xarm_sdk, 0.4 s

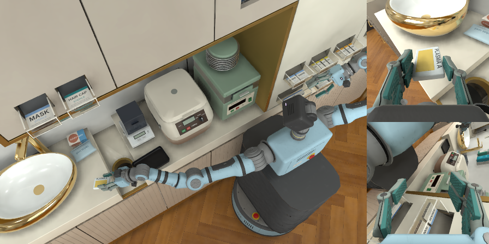R 142 -176 1104, 19 80 -57, 48 43 76, 77. L 333 865 909, 44 76 -49, 81 -57 -15, 54. Camera -365 711 2390, 46 -19 -87, -49 -87 -7
right.set_servo_cartesian([142.1, -176.3, 1103.9, 126.8, -17.8, 153.8])
right.set_gripper_position(548)
left.set_servo_cartesian([333.2, 865.1, 909.0, -162.4, -59.3, 39.6])
left.set_gripper_position(384)

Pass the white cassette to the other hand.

right.set_servo_cartesian([142.3, -175.9, 1144.4, 126.8, -18.0, 153.8])
left.set_servo_cartesian([333.6, 865.5, 949.9, -162.2, -59.5, 39.5])
left.set_gripper_position(317)
